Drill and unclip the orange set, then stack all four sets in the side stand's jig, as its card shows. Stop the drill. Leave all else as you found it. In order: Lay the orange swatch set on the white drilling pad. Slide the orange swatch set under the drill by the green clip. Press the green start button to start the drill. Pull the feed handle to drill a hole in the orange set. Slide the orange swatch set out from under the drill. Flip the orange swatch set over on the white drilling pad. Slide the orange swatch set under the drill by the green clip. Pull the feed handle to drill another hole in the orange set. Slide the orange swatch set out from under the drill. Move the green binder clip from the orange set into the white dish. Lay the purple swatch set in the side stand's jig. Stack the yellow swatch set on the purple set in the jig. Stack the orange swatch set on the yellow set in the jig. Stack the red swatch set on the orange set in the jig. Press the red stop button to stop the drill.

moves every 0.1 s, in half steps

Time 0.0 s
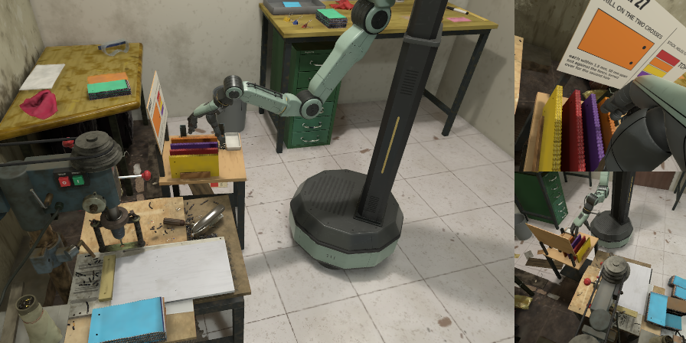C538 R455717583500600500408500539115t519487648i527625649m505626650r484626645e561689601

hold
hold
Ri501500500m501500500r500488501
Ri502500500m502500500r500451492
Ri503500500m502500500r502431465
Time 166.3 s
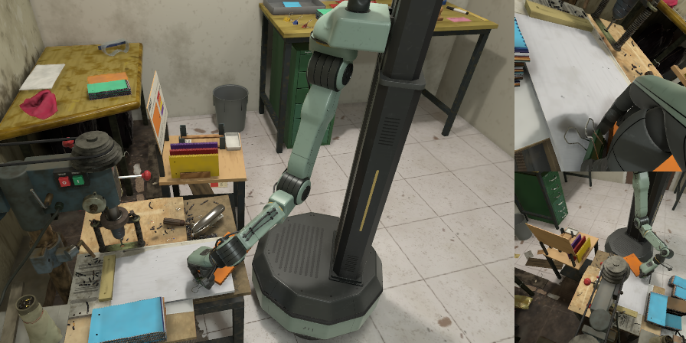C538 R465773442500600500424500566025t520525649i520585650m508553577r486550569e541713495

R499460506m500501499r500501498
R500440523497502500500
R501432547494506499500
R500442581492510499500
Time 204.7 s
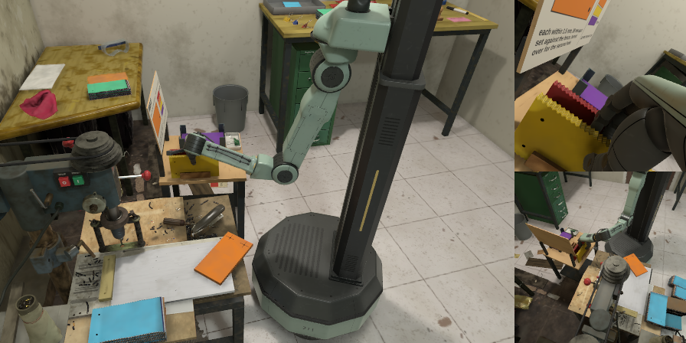C538 R442741573496596527488473596027t520533649i530579649m508579650r487548580e535717526

hold
hold
R500500503t500504500i500498501m500497500
R501500504t500506500i500497501m500495500
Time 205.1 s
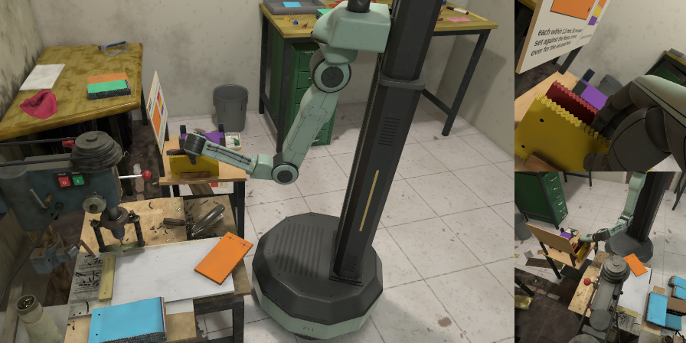C538 R442741573496596527488473596023t520535649i530578650m508577650r487548580e535717526

R501500504t500506500i500495500m500495500
R500500503t500506500i500493500m500495500
Rt500505500i500494500m500495500
Rt500505500i500494500m500495500
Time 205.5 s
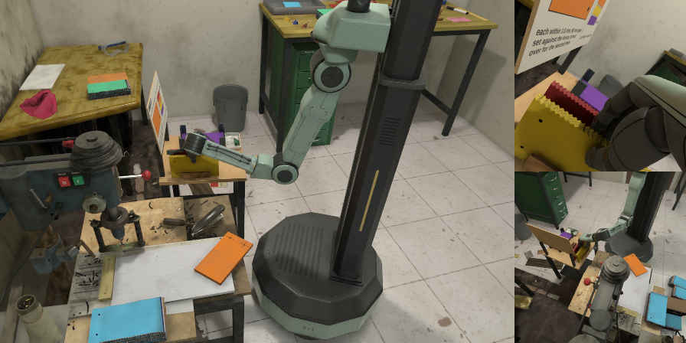C538 R442741574496596527488473596012t520540650i531571651m508571650r487548580e535717526

Rt500506498i500496499m500498499
Rt501518493i499492496m499493496r500500497
Rt503528488i498487494m499488493r500500496
Rt503531487i497486494m499487493
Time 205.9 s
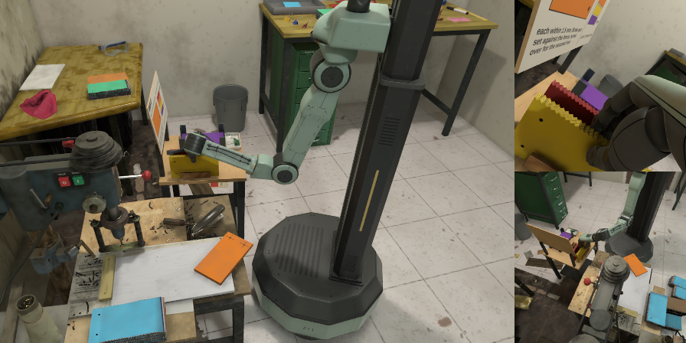C538 R442741574496596527488473596008t520543648i531570650m508570649r487549577e535717526

Rt503529488i497486495m499487494r500500497
Rr500500497
Rr500500497
Rr500501497
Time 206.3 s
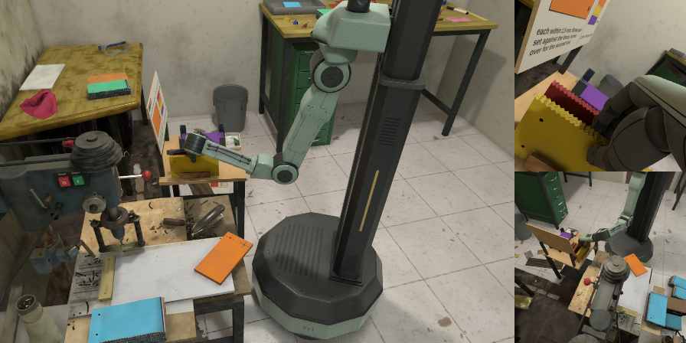C538 R442741574496596527488473596008t519543648i531570650m508570649r487549573e535717526

Rr500501497
hold
Rt504528489r500501497
R500486500502502499500t503526490i498487495m499489495r500501497
